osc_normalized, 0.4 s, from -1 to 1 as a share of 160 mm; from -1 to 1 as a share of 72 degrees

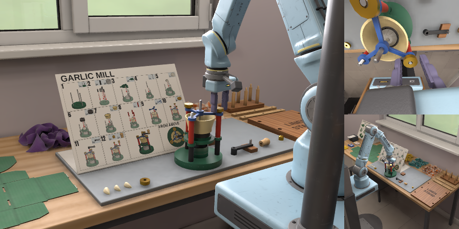R 450 8 945, 0 0 -100, 18 -98 0, 35. Base. Camera -412 693 1252, 81 -50 -29, -52 -85 1

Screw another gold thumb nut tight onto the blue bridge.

[-0.072, -0.051, 0.001, -0.001, 0.000, 0.658, 0.01, 0.000, 0.000, 0.000]
